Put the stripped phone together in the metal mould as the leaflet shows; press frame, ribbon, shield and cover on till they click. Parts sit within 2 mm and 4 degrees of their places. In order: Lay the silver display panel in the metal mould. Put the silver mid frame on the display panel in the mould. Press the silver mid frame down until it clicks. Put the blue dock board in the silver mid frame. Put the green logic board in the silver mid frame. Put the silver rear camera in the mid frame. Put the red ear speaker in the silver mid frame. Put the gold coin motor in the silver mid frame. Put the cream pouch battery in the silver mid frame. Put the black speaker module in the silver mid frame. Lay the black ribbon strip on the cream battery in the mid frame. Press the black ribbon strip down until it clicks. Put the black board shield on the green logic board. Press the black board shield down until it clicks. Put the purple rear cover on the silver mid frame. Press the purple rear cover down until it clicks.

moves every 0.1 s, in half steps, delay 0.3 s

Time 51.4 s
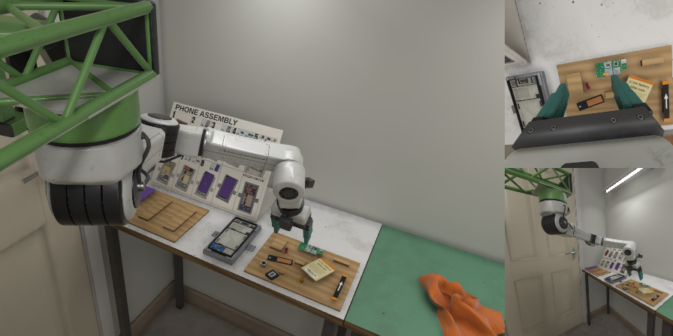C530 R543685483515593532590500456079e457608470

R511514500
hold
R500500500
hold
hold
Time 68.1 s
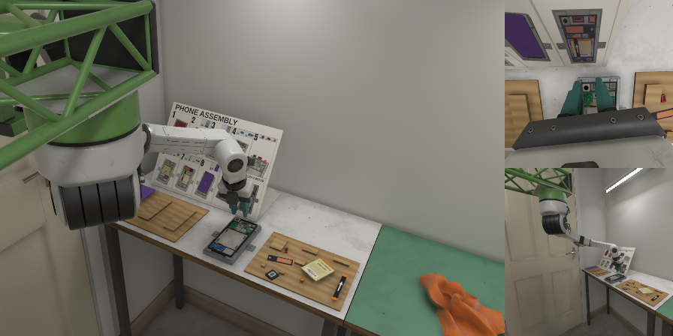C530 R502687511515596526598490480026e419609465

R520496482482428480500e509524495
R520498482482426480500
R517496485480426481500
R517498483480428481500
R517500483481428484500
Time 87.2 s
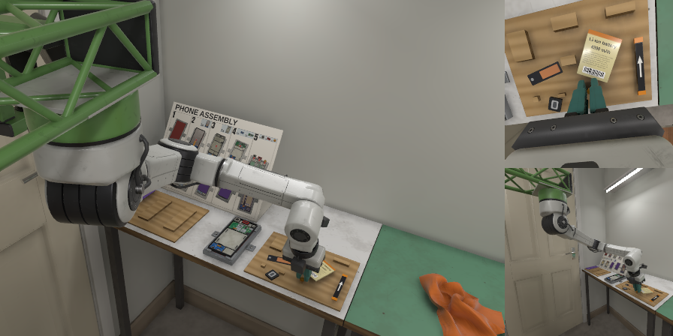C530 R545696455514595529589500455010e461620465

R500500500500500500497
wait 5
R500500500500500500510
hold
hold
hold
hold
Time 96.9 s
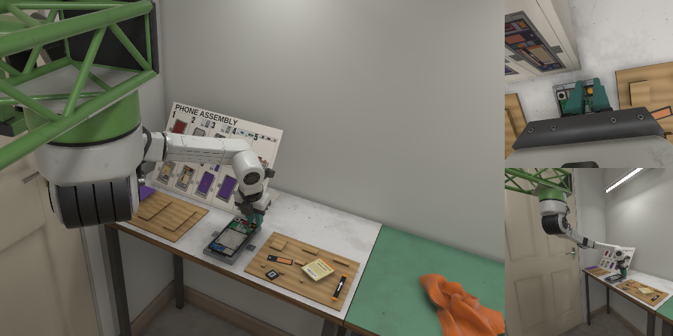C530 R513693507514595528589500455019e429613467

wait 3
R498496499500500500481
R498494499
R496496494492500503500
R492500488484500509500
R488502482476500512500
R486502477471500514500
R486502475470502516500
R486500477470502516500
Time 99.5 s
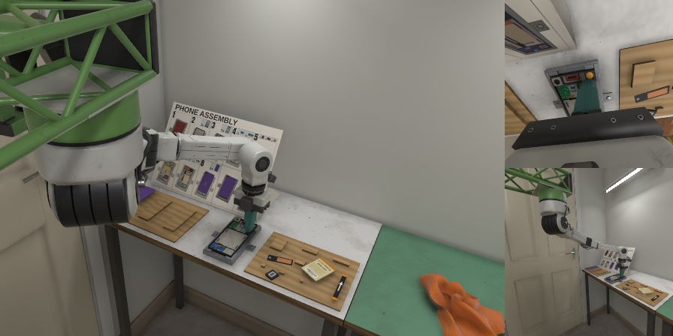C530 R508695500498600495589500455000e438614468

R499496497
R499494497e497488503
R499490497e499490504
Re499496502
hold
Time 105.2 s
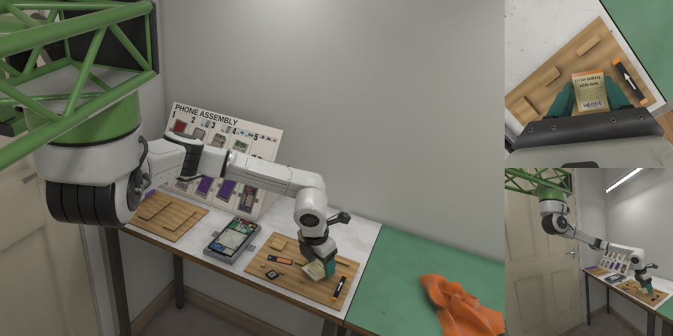C530 R558695464527594520559500419057e464617466

R497476501
R484458507500496500500
R466448514500492500500
R442456526500488500500
R421472535500482500500
R409488539500480500500
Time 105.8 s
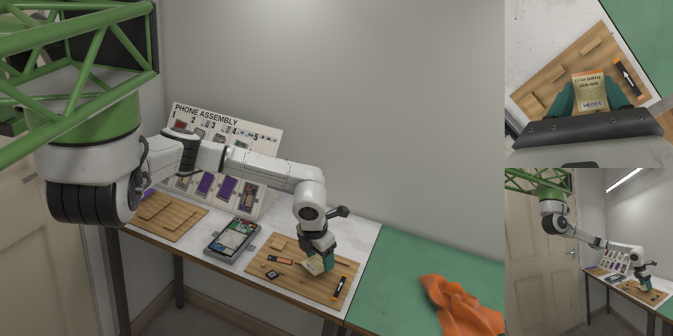C530 R554688465527594521562500421057e460613468

R404494539500480500500e413488502
R404498541500480500500e415484498
R404500541500478500500e415490492
R404500541500478500500
R404500539499480502500
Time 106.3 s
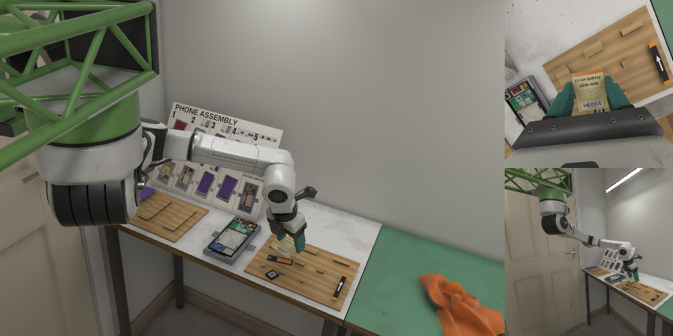C530 R531684475523594525574500433057e438609470

R406502540499480502500
R411504540500480500500
R417514536500482500500
R431524528499484502500
R454532518499490502500
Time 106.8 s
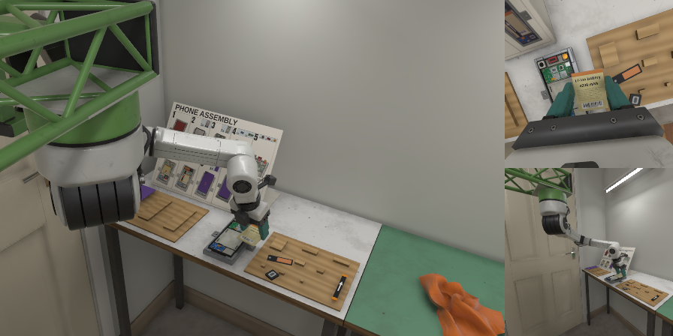C530 R507685486518594529585500448057e417608465

R477530510
R492518503502498501500
hold
hold
R500500500
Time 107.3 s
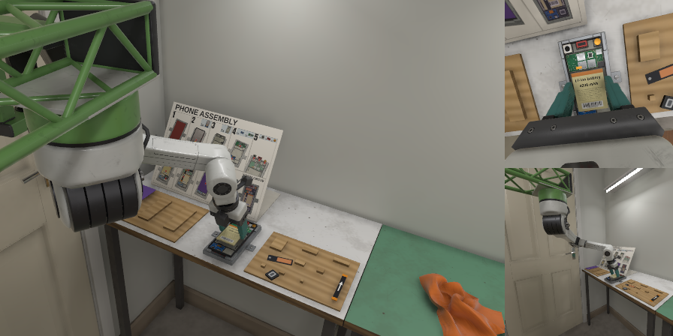C530 R496691491515594530589500455057e410611461

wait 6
R500502500498500499500
R500504500
R500506500
R500506500
hold
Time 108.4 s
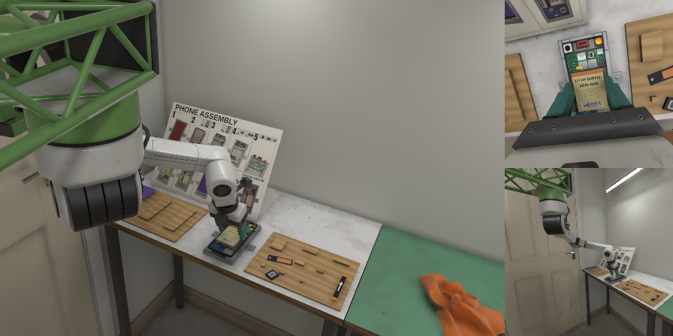C530 R496692491515594530589500455057e410611461

hold
hold
R501498498500500500508
hold
R500500500
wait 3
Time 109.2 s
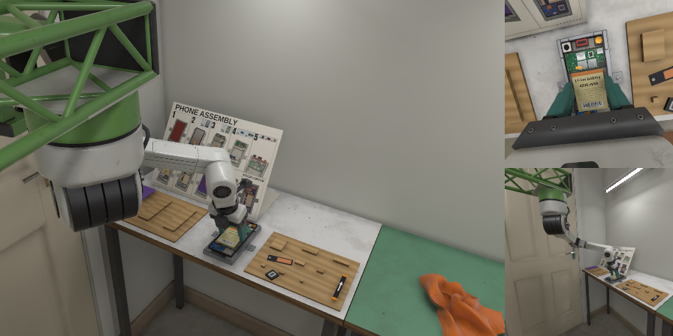C530 R496693491515594530589500455057e410612461

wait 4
R500494500500500500469
R503486497500502500500
R513472484500506500500
R529462466500510500500
R545468447497516501500
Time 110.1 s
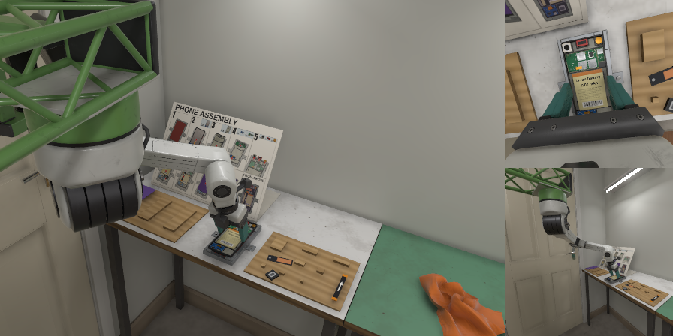C530 R496692491515594530589500455065e410611461

R557482434497522503500
R561492428497524501500
R562498426497524501500
R561500428499524502500
R561504430499524502500
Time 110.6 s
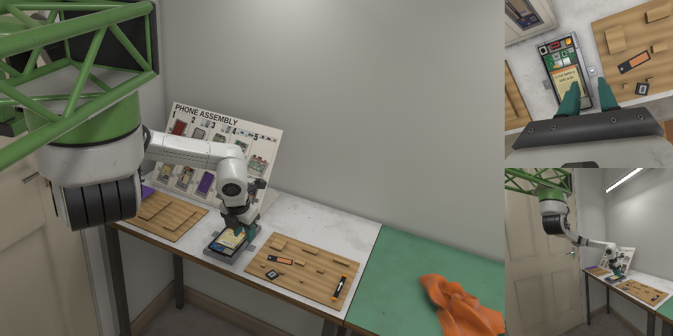C530 R508686477519595526581500441034e417609465

R555508434498522499500
R547516441498518499500
R533520460500512500500
R520522478500508500500
R507514492
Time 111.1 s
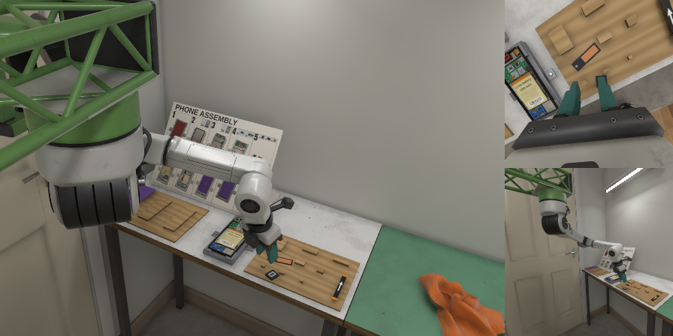C530 R523688459523595521568500427034e432612468

hold
hold
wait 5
R504516506
R506532513500498500500
R504534510
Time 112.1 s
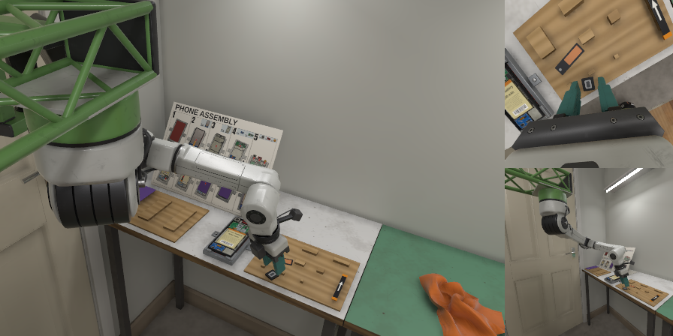C530 R525691456523595520565500424034e435614468

R502524505
hold
R500504500
hold
hold
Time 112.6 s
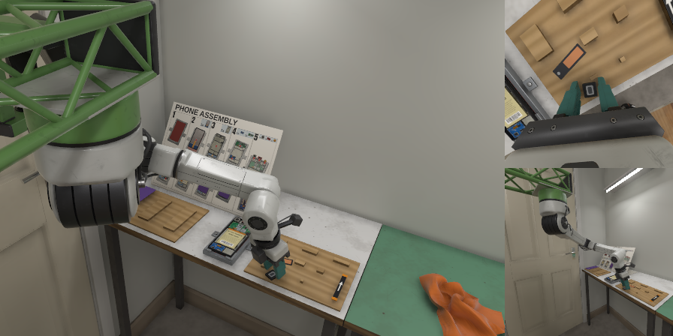C530 R526697458523595520566500425034e436617467

hold
R500498500500500500497
R500498500500500500496
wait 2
R500500500500500500497
hold
R500500500500500500497
hold
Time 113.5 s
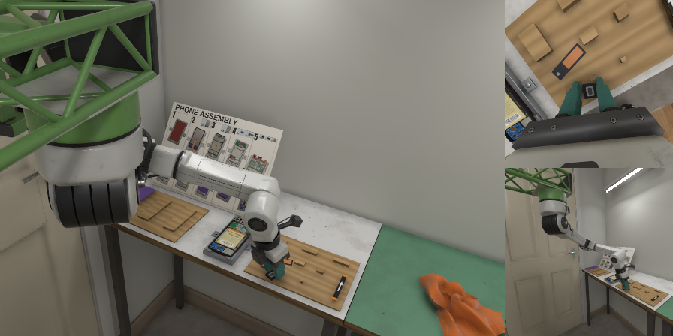C530 R526697459523595520566500425027e436617467

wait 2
R500494500
R500484500
R493470501500490500500
R483458506500474500500
R473456513500456500500
R465468518500442500500
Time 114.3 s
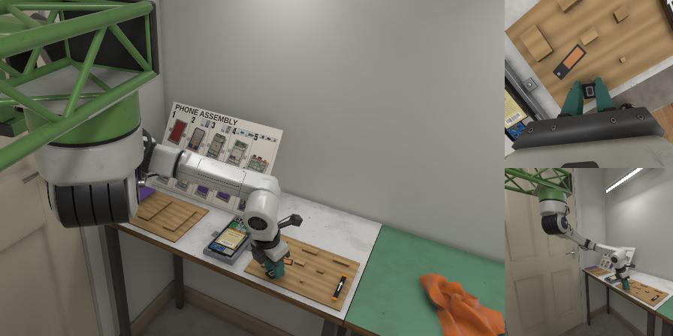C530 R526695459523595520566500425025e435616467

R458480520500432500500
R456488519499430502500
R458492520499430502500
R458498520500430500500
R458500520502430501500
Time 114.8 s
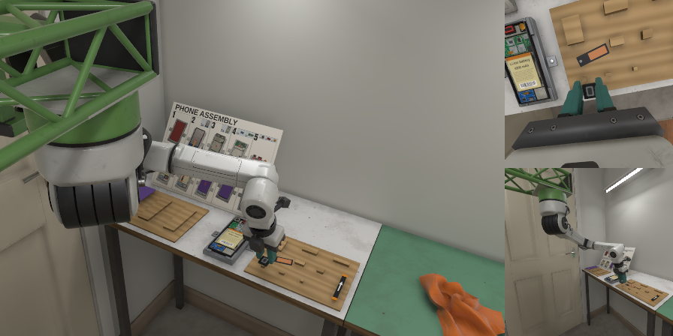C530 R518687463512595528593499464025e431618466

R455500521501432503500
R457500521499432502500
R456500519500430500500
R458502520500430500500e491508494
R458506520500432500500e494478509
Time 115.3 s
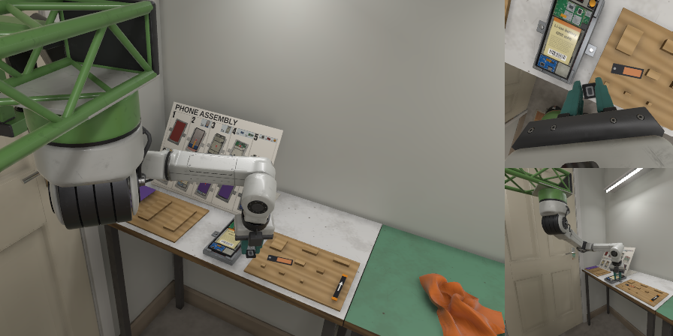C530 R506686468492595529597500525025e429625462

R458508520501434503500e496474511
R460512519501436503500e493480508
R468516515500448500500e492488503
R479520509500466500500e492498499
R490518504500482500500e497506497
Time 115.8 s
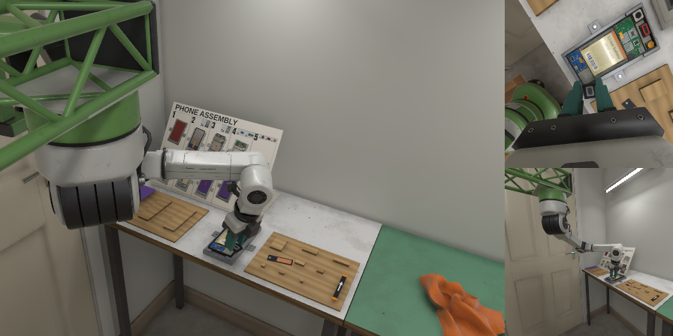C530 R495688473476595520564500577025e427622463

hold
hold
hold
R501498498500500500500
hold
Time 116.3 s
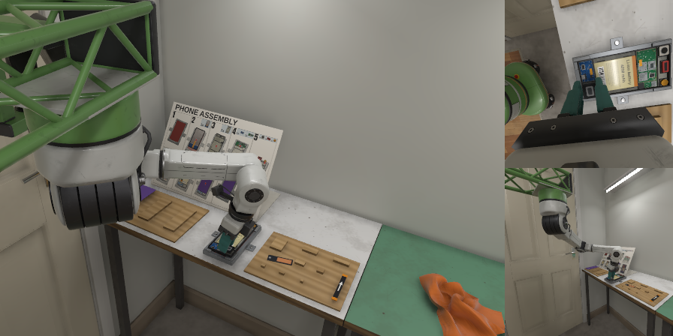C530 R491692475473595514545500589025e426622462

R500500500
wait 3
R500502500
R500504500
R500504500
R500502500
R500504500
R500506500
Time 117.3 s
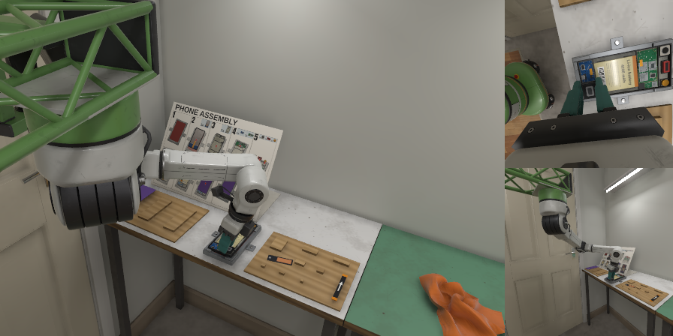C530 R491692475473595514545500589025e426623462

hold
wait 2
R500498500501500498508
hold
hold
R500500500
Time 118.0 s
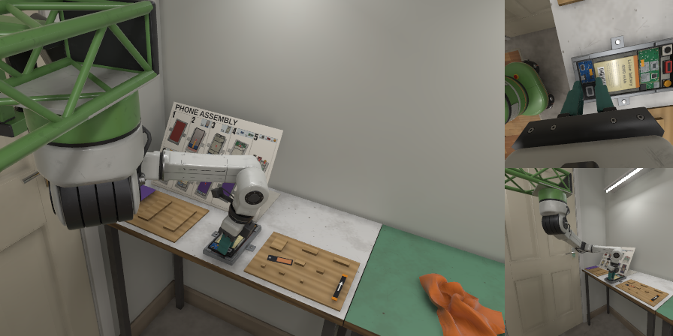C530 R491693475473595514545500589025e426623462

hold
hold
hold
hold
hold
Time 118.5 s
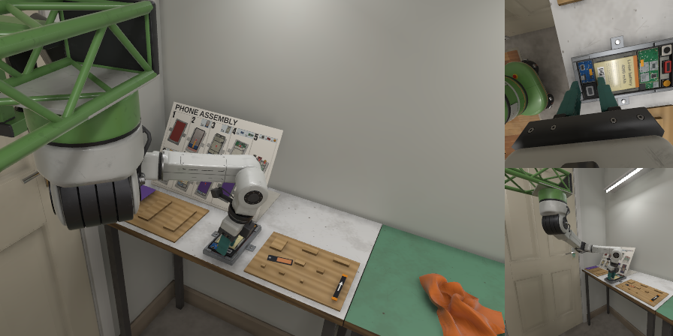C530 R491693475473595514545499589033e425623462

hold
R500494500500500500486
R503484499500502500500
R513462494498508499500
R531444487496518499500e516456524
R556448477495532496500e541444532
R579464469495546496500e558458528
R594482464494554493500e568480519
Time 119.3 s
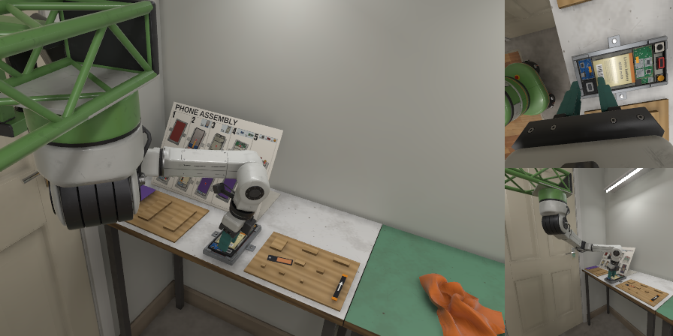C530 R494686474475596515551500586025e427619464

R599492462496558494500
R601498463498558495500
R602500461500558496500
R600500460501558496500
R600500460501558496500
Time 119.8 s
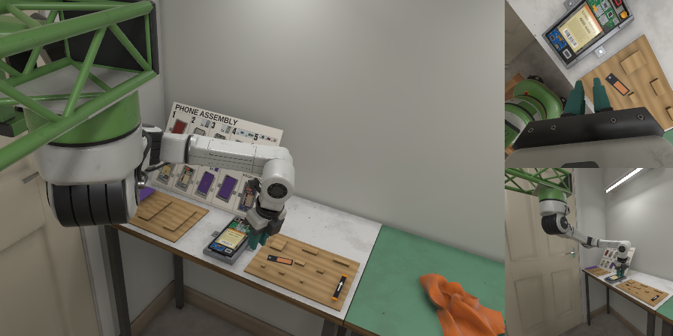C530 R518681465487597520585500553019e445613469

R600498460503560497500
R599500462506558496500
R599500462508558497500
R599500462509556499500
R592500464511554500500
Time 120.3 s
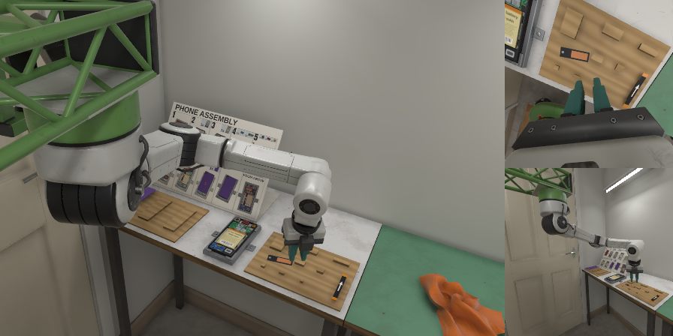C530 R544681455502597525600497503019e466611468

R582504468511548500500
R561508477509536499500
R541510484507524499500
R520506493
hold
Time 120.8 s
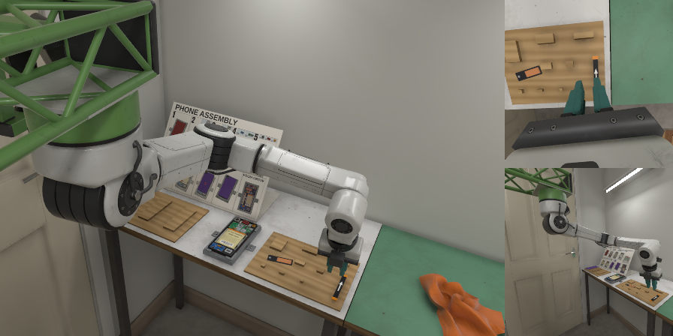C530 R566682446514594530591500459019e485609462

hold
R498500499
hold
hold
hold
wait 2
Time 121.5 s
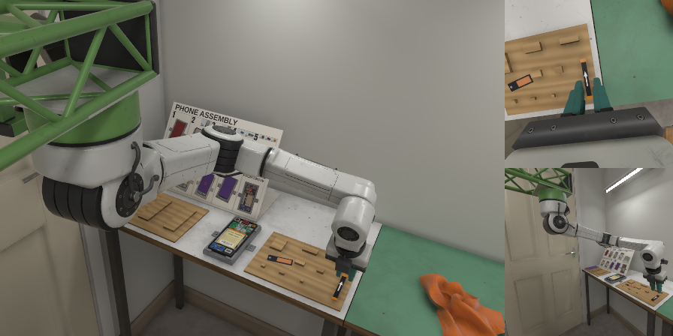C530 R569683445516594531589500455019e487609462

hold
R501518509
R501538518
R499550523499502502500
R500546522
R500538515500500500500
R500524506
R500512500
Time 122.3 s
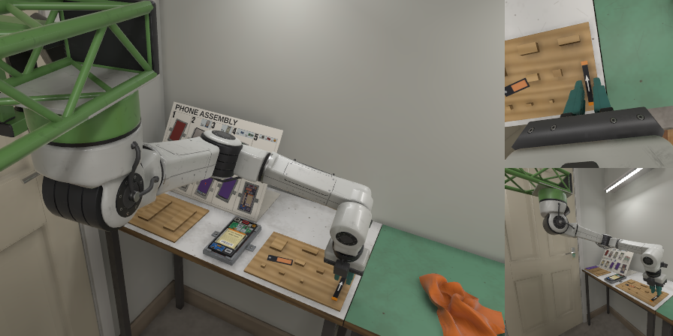C530 R569691449515594530589500455019e486614460

hold
hold
hold
hold
hold
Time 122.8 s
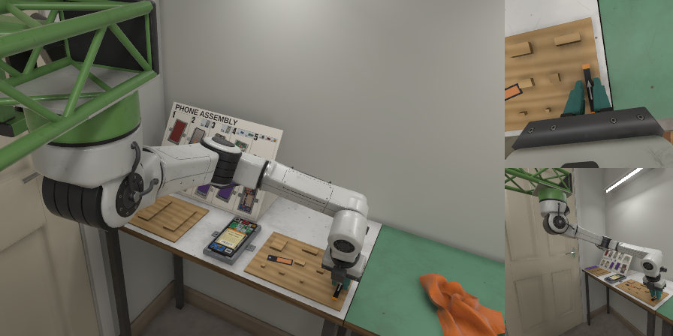C530 R569696450515594531589500455019e486616460

R502498501
hold
R500498500
hold
hold
hold
R500500500500500500497
R500500500500500500496
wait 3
R500498500500500500497
hold
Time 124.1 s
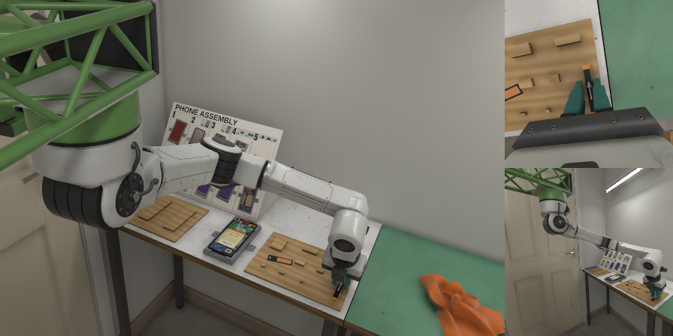C530 R569696450515594531589500455015e486616460

R500498500500500500497
hold
hold
hold
hold
R500490500500500500496
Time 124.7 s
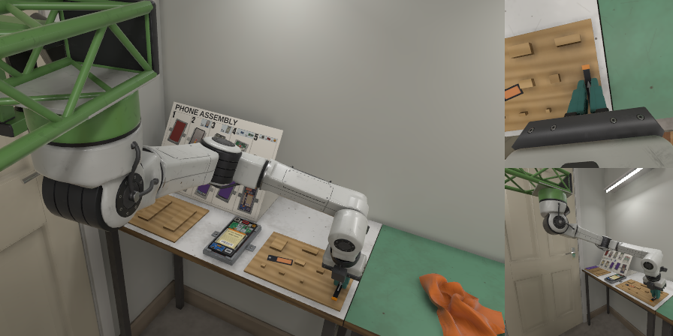C530 R569696450515594531589500455011e486616460

R497478501500500500509
R489460506500500500497e487472516
R484456509
hold
R498494499500500500497
R500500500500500500497
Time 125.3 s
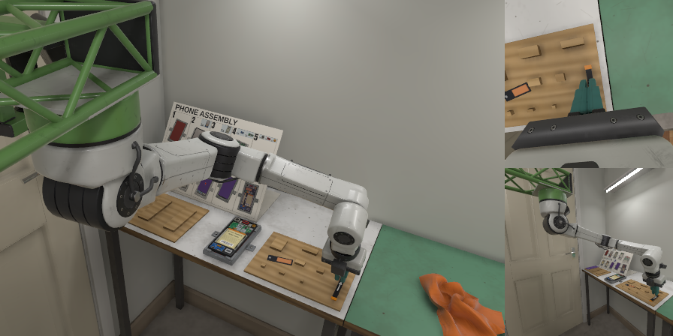C530 R567689452515594531589500455008e484611462

hold
R500500500
hold
R501498498500500500540
R500498500500500500540
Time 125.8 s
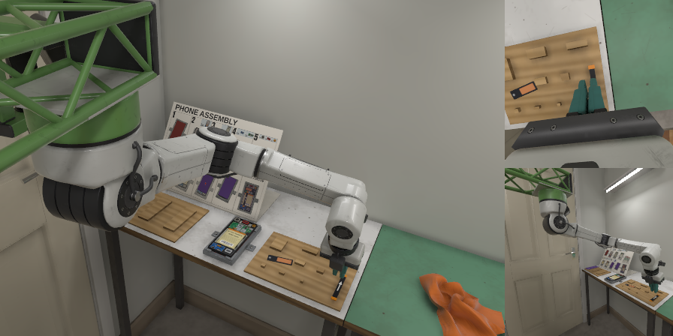C530 R567688452515594531589500455004e484611463

R500498500500500500537
R500500500
hold
hold
hold
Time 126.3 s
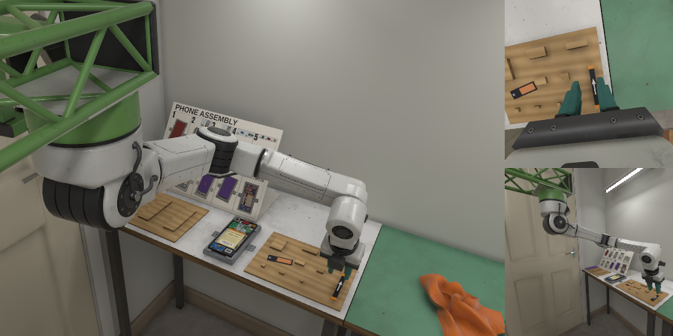C530 R567688452515594531589500455040e484611463

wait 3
R503512497500500500470
R507526494
R507532492
R507530494
R505524498
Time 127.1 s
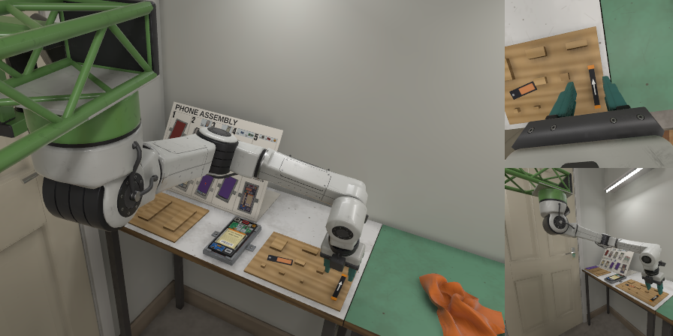C530 R567690451515594531589500455050e485612462

R503516499
hold
hold
hold
R500500500500500500497
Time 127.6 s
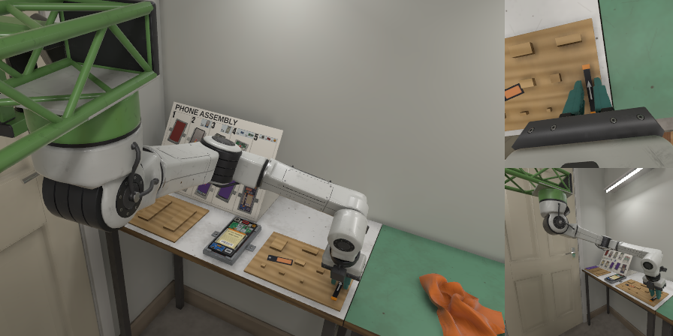C530 R569696450515594531589500455020e486615460

R500500500500500500496
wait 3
R500498500500500500497
hold
R500498500500500500497
hold
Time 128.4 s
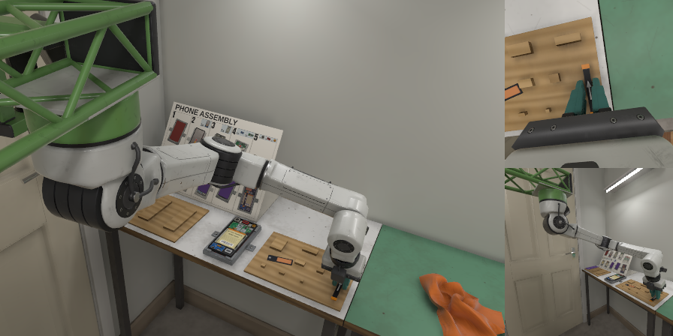C530 R569696450515594531589500455013e486615460

hold
R498494499
R498486499
R494468504
R483448510
R463442522
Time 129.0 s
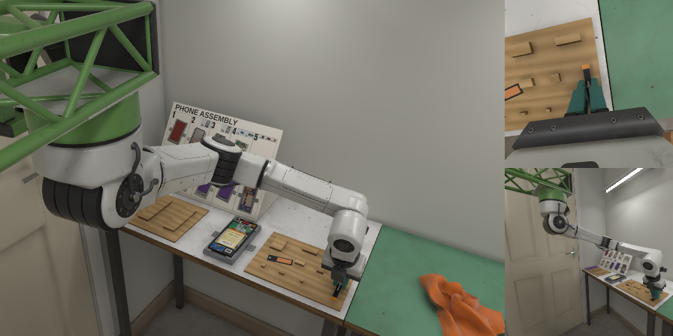C530 R569695450515594531589500455011e486615460

R439454534e435466534
R422472544e418474534
R412488549e406482529
R409496550500500500500e402488523
R409498550e403488517
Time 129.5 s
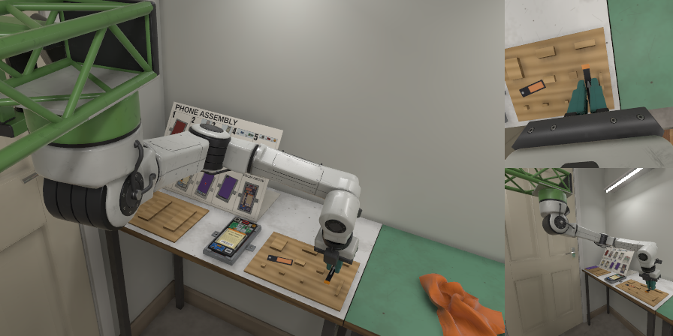C530 R559684456515594531589500455011e473607467

R409500550e400486512
R408500551
R406500551
R409500550
R409500550
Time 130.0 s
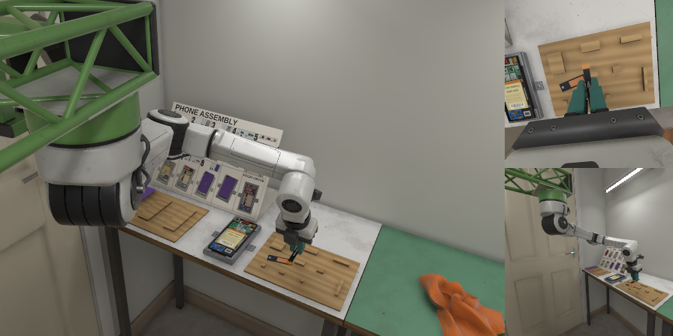C530 R535683469516594531589500455011e447604471

R408498551
R409500550
R412504549
R419514545
R430528539
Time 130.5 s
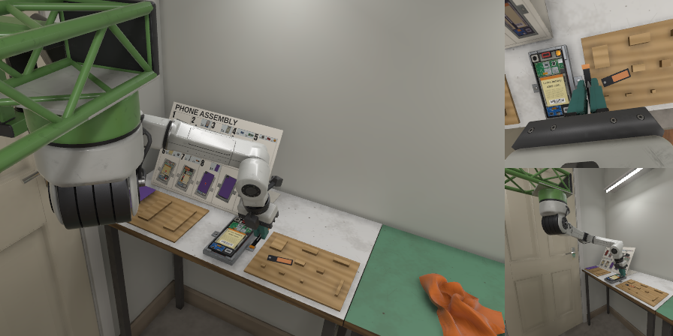C530 R511683482515594531589500455011e422600468

R450538527e467508485
R472538515
R490526504
R497512501
hold
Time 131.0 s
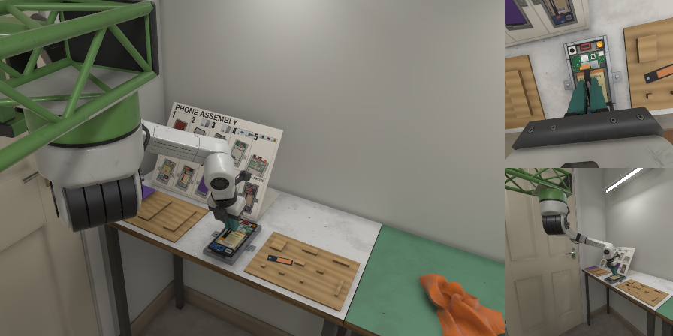C530 R494689492515594530589500455011e410601464

hold
hold
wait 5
R500504500
R500508500
R501508498
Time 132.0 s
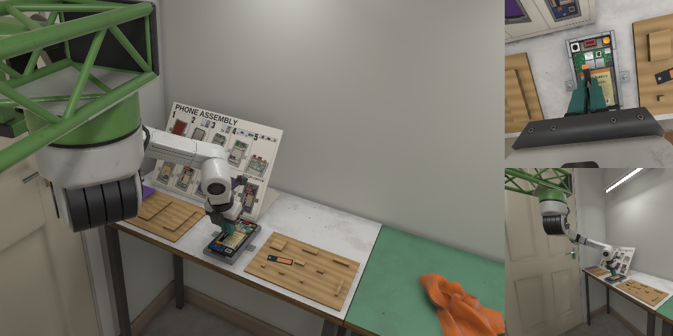C530 R493692492515594531589500455011e410602463

R501506498
hold
hold
hold
R499500502
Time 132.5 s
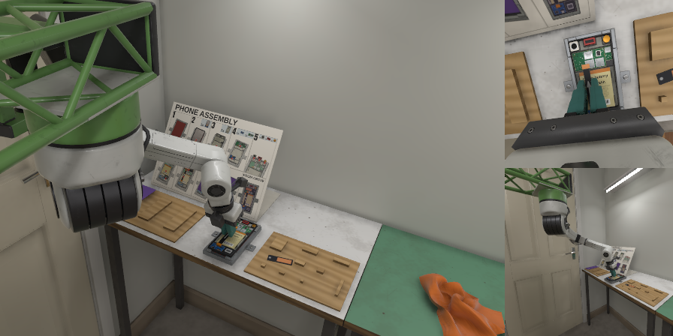C530 R493693492515594530589500455011e410603463

hold
hold
R499500502500500500507
hold
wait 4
R501496498
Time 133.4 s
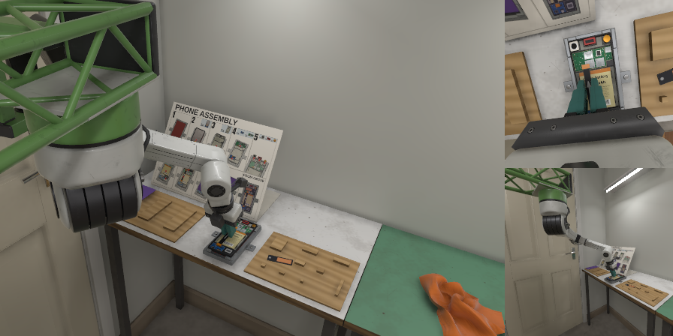C530 R493694493515594530589500455018e410603463

R501488498
R500486500
hold
hold
hold
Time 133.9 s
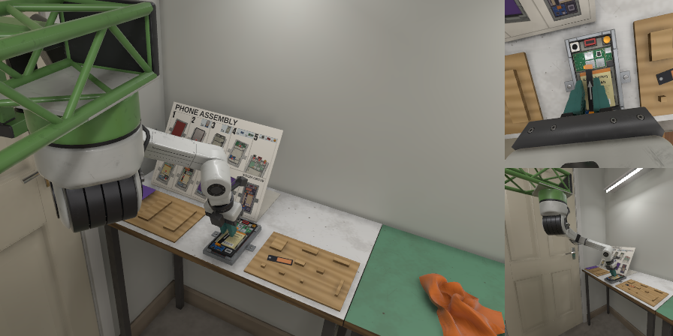C530 R493692493515594531589500455018e410602463

hold
R501506498
R501512496
R501510496
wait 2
R500500500500500500497
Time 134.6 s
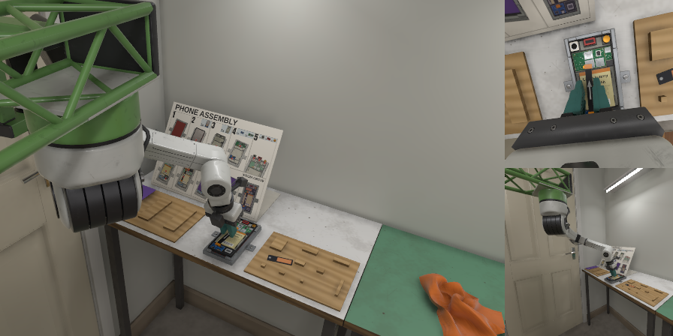C530 R493693492515594530589500455018e410603463

hold
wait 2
R500498500500500500497
hold
R500500500500500500497
R500500500
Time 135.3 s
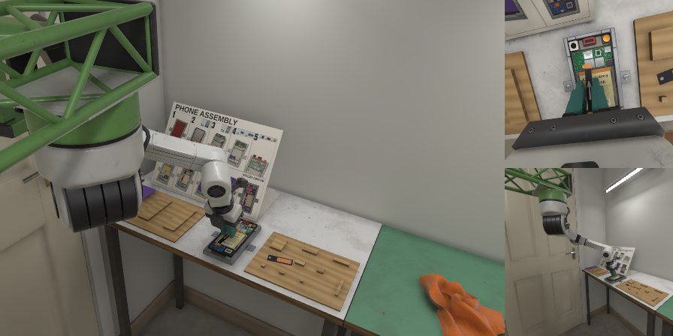C530 R493694492515594530589500455012e410603463

hold
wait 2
R500500500501500498496
R500500500501500498509
hold
R500502500
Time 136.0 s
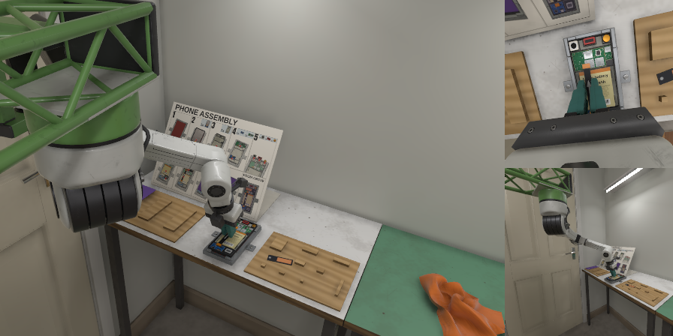C530 R493693492515594530589500455011e410603463

hold
hold
hold
R500502500500500500509
hold
